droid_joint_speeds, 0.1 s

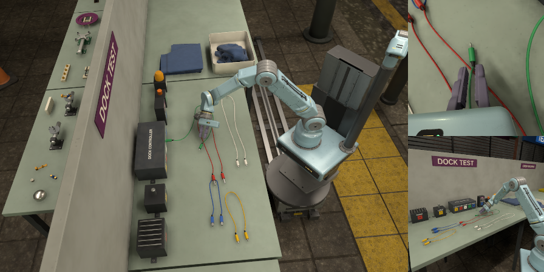R joints 39 37 -7 96 50 71 38, 573 -293 43, 66 43 -62, 55 -84 0, 13. Torso joints 388. Base. Camera 1163 558 1297, -37 -52 -77, -78 62 -5

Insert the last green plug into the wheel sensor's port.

[-0.05, 0.08, 0.02, 0.07, 0.21, -0.16, -0.07, 0.82, 0.000, 0.000, 0.000, 0.00]
